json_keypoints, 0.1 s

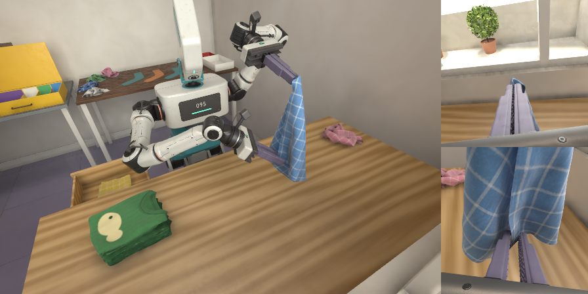R 582 105 973, 34 76 -55, 91 -41 0, 14. L 555 138 1238, 93 10 -34, 10 -99 0, 2. Base. Camera 1015 -308 1450, -74 33 -59, 45 89 -6
{"right": {"points": [540.6, 13.0, 1038.4, 565.9, 111.8, 972.9, 597.2, 97.8, 972.9]}, "left": {"points": [443.3, 126.5, 1278.9, 556.6, 127.3, 1237.7, 554.4, 148.9, 1237.8]}, "base": [0.0, 0.0, 0.000]}

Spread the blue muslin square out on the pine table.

{"right": {"points": [544.4, 14.1, 1038.3, 576.4, 110.0, 972.9, 594.7, 101.8, 972.9]}, "left": {"points": [443.2, 126.4, 1278.9, 556.4, 128.0, 1237.8, 554.4, 147.9, 1237.9]}}
